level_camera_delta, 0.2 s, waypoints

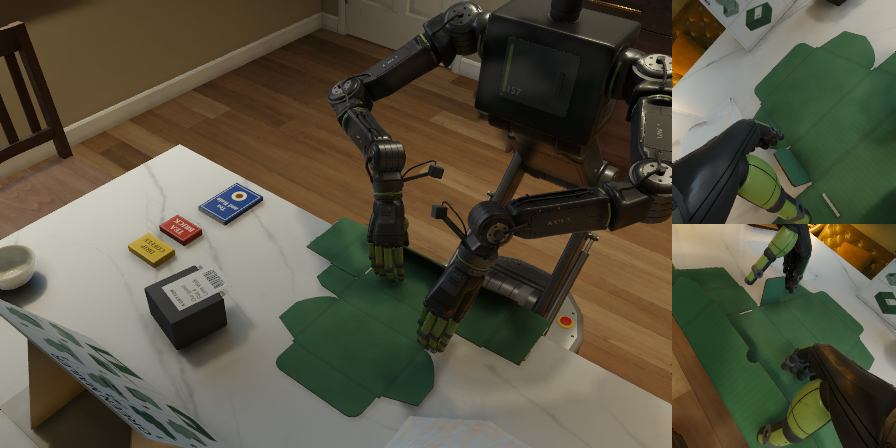R 144 939 1020, 22 97 6, -21 10 -97, 83, tips 17 -5 124, 21 92 126, 5 95 124, -12 90 121, -28 91 108. L 206 907 820, 14 98 17, 74 -22 64, 96, tips 15 10 124, 21 -104 125, 4 -103 125, -12 -104 122, -28 -102 103. Base. Camera 1713, 0 64 77, 100 -1 0

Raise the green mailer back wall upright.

R501514503502500499485t498509501i500500500m499500501r499500500 L506500508500500501500t500500500i500500500m500500501r500500500 B500500500
